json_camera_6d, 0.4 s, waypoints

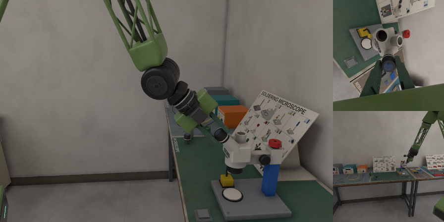R 160 73 618, 72 65 24, 70 -70 -18, 32. Base. Camera 498, -2 -96 -29
{"arm": {"position": [0.160, 0.073, 0.618], "rotation": [-0.054, -0.294, 0.954, 0.696, -0.697, -0.175], "gripper": 0.032}, "base": [0.000, 0.000, 0.000]}

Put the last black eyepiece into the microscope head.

{"arm": {"position": [0.156, 0.070, 0.616], "rotation": [-0.053, -0.292, 0.955, 0.695, -0.697, -0.174], "gripper": 0.042}, "base": [0.000, 0.000, -0.001]}
